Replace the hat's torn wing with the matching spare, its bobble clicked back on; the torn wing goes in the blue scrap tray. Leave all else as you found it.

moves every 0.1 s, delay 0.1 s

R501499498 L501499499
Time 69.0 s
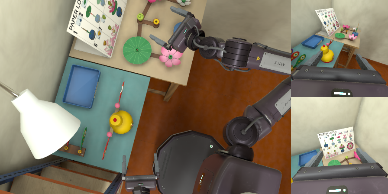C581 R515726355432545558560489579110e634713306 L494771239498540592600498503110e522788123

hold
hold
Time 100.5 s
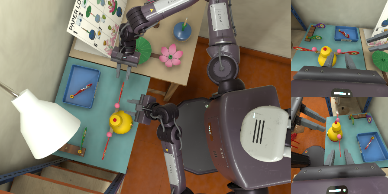C581 R476788319481572433404500527030e562719384 L481785288428567520527500596036e535779193

hold
hold
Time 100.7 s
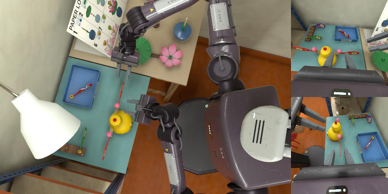C581 R476787319481572433404500527030e562719384 L481785288428567520527500596036e535779193

hold
hold
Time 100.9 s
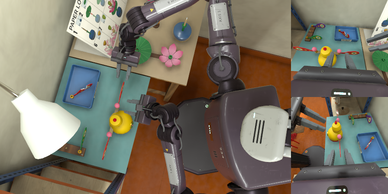C581 R476787319481572433404500527030e562719384 L481785288428567520527500596036e535779193

hold
hold
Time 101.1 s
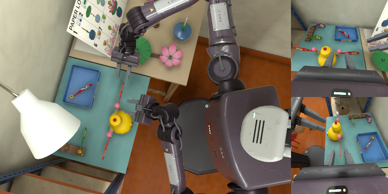C581 R476787319481572433404500527030e562719384 L481785288428567520527500596036e535779193

done
